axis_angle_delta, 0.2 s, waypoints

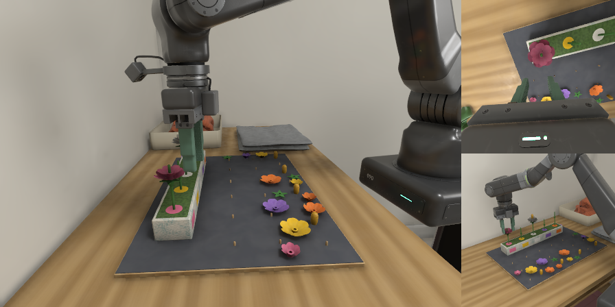R 677 119 164, 0 0 -100, -29 -96 0, 39. Camera 673 522 309, -14 -94 -33, -99 16 -3

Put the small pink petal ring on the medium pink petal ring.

position: -4.4 2.5 -1.8; rotation: -0.01 0.00 -1.00 8.5
